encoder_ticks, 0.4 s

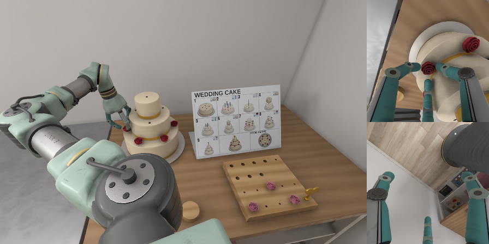R joints -18 130 29 110 -83 99 94, 385 -350 358, 0 0 -100, 0 100 0, 142, tips 0 -82 147, 71 41 147, -71 41 147. L joints 97 132 -91 80 -120 107 -36, 16 739 141, 18 -3 -98, 64 76 9, 38, tips 0 28 147, 23 -13 147, -24 -13 146. Torso joints 364. Base. Head 70 37. Camera 51 84 613, 27 75 -60, 94 -34 0
1845,3525,2377,3301,1103,3176,3114,142,0,-82,147,71,41,147,-71,41,147,3153,3545,1015,2961,679,3270,1641,38,0,28,147,23,-13,147,-24,-13,146,364,0,0,2048,2845,2469

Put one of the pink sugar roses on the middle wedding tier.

1847,3527,2378,3297,1105,3180,3109,142,0,-82,147,71,41,147,-71,41,147,3017,3578,1172,2979,711,3374,1592,50,0,33,147,29,-17,147,-28,-16,146,361,0,0,2048,2844,2469
